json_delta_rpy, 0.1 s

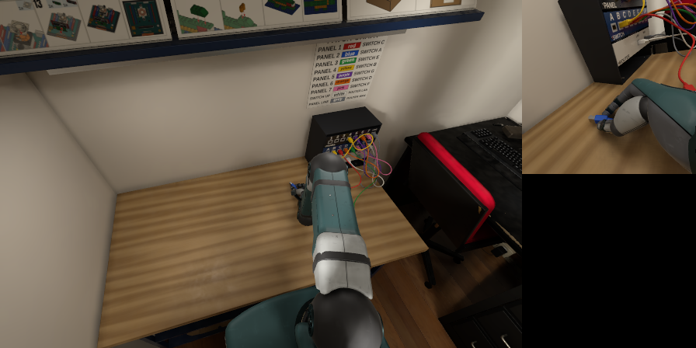R 668 -188 815, 81 30 -50, 35 -94 0, 2, tips 14 33 125, 16 56 126, 6 44 68. Base. Head -15 49. Camera 15 153 1725, 64 -17 -75, -26 -97 0

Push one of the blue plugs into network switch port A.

{"arm": {"position": {"x": -2.4, "y": 8.4, "z": 2.0}, "rotation": {"roll": -0.2, "pitch": -0.2, "yaw": 1.0}, "grip": 0.01}}
